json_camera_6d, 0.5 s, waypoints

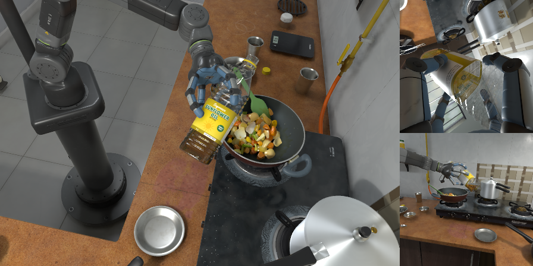R 48 -53 673, 26 92 -29, 47 -38 -80, 97, tips 0 -58 147, 53 -2 146, -1 56 147, -55 -1 147. Camera 885, 7 -59 -80
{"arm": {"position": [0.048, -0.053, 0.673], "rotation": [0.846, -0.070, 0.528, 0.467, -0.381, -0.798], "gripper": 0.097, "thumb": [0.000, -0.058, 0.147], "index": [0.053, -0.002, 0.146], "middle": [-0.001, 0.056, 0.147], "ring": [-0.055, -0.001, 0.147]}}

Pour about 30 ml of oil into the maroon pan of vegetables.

{"arm": {"position": [0.090, -0.022, 0.638], "rotation": [0.735, 0.059, 0.675, 0.604, -0.509, -0.613], "gripper": 0.082, "thumb": [0.000, -0.047, 0.147], "index": [0.041, 0.004, 0.145], "middle": [0.005, 0.041, 0.145], "ring": [-0.040, -0.007, 0.145]}}
